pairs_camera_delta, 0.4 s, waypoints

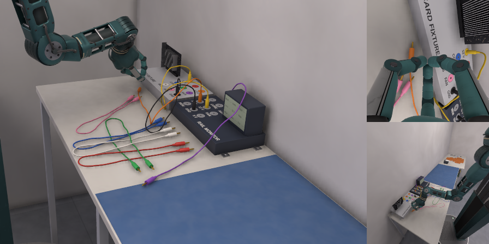R -149 -165 1659, 41 49 77, 90 -9 -42, 4, tips 0 -11 151, 8 5 150, -9 5 151. Base. Camera 677, 6 -89 -45

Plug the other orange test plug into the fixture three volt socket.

position x=+10 y=+2 z=-2 rotation rx=-0.1 ry=+10.9 rz=+4.3 grip=+5 thumb thumb_x=+0 thumb_y=-1 thumb_z=+1 index index_x=+3 index_y=+2 index_z=+2 middle middle_x=-1 middle_y=+0 middle_z=+1 | base forward=+0 left=+0 turn_left=+0.0
